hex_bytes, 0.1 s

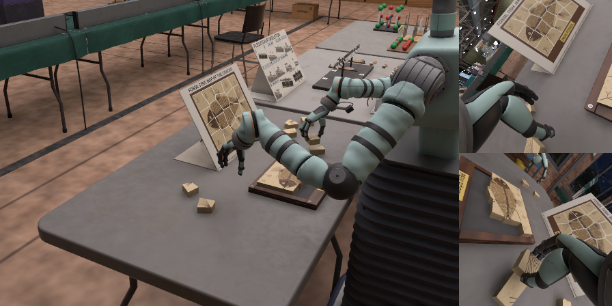R 320 696 1586, 0 100 1, -97 0 -25, 35, tips 12 16 104, 17 63 106, 3 63 105. L 22 668 1277, 0 100 0, 67 0 -74, 56, tips 13 -5 105, 18 -73 105, 3 -74 106. Base. Camera 771, 1 44 90, 100 -2 0

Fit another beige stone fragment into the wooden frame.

8858A4804809805699BFE8008008008008008008008008008008008008008008004F5800800800800800800800800800800800800
